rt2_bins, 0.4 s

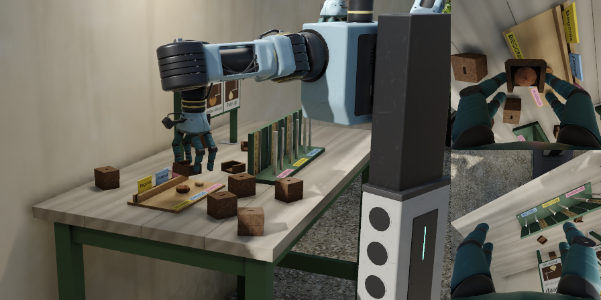R 371 -295 370, 0 0 -100, 0 100 0, 112, tips 19 -66 131, 19 66 131, -19 66 131, -19 -66 131. L 310 310 101, 1 1 -100, 100 -1 1, 52, tips 18 33 131, 19 -34 131, -19 -43 131, -19 42 131. Base. Camera -871 1238 498, 73 -64 -24, -66 -75 0

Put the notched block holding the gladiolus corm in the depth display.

0 128 128 128 128 128 128 0 128 128 128 128 128 128 128 128 128 128 128 128 134 43 163 127 126 50 171 128 128 128 128 128 128 128 128 128 128 128 128 128 128 128
